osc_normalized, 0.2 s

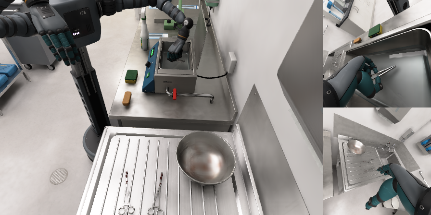R 464 -184 1319, 0 0 -100, 100 0 0, 96, tips 15 -12 123, 21 106 124, 4 106 125, -13 107 122, -28 104 102. L 359 424 974, 17 12 -98, 15 98 14, 4, tips 18 -33 106, 19 -58 108, 6 -45 63, -10 -43 56, -22 -42 51. Camera 1073 -333 1642, -52 46 -72, 66 75 0

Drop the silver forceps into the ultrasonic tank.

[0.000, 0.000, 0.000, 0.000, 0.000, 0.000, -1.00, 0.000, 0.000, 0.000, 0.000, 0.000, 0.000, 0.000, 0.000, 0.000, 0.000, 0.000, 0.000, 0.000, 0.000, 0.000, 0.000, 0.000, 0.000, 0.000, 0.000, 0.000, 0.94, -0.003, 0.023, 0.012, -0.003, -0.029, 0.018, 0.000, 0.000, 0.000, 0.000, 0.000, 0.000, 0.000, 0.000, 0.000]
